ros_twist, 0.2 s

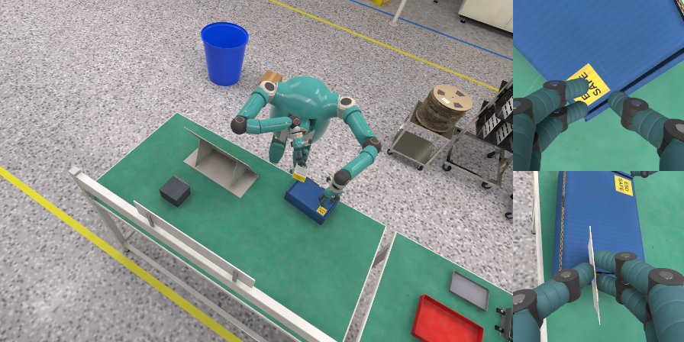R 406 50 172, 63 42 -66, 78 -42 47, 0, tips 0 -12 144, 12 3 145, -12 4 145. L 602 202 136, 0 0 -100, -37 93 0, 16, tips 0 17 145, 12 -16 146, -12 -16 147. Base. Camera 1456 -155 1464, -59 -2 -81, -18 98 10

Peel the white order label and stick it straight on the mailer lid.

right_twist: {linear: {x: 0.000, y: 0.000, z: 0.000}, angular: {x: 0.00, y: 0.00, z: 0.00}}
right_gripper: {position: 0.000}
right_thumb: {thumb_x: 0.000, thumb_y: 0.010, thumb_z: -0.004}
right_index: {index_x: 0.000, index_y: -0.012, index_z: -0.004}
right_middle: {middle_x: 0.000, middle_y: -0.010, middle_z: -0.005}
left_twist: {linear: {x: 0.000, y: 0.000, z: 0.000}, angular: {x: 0.00, y: 0.00, z: 0.00}}
left_gripper: {position: 0.017}
left_thumb: {thumb_x: 0.000, thumb_y: 0.000, thumb_z: 0.000}
left_index: {index_x: 0.000, index_y: 0.000, index_z: 0.000}
left_middle: {middle_x: 0.000, middle_y: 0.000, middle_z: 0.000}
cmd_vel: {linear: {x: 0.000, y: 0.000}, angular: {z: 0.00}}
